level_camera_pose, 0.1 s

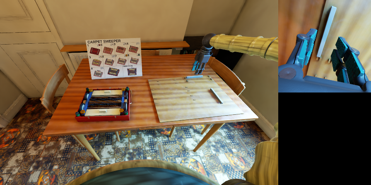R 455 519 778, -1 100 1, 12 1 -99, 43. Base. Head -8 44. Camera 1375, 0 70 71, 100 0 0
R614630444499600501512501401043 B500500500 E500500

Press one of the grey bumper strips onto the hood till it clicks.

R614631445499600501512501401034
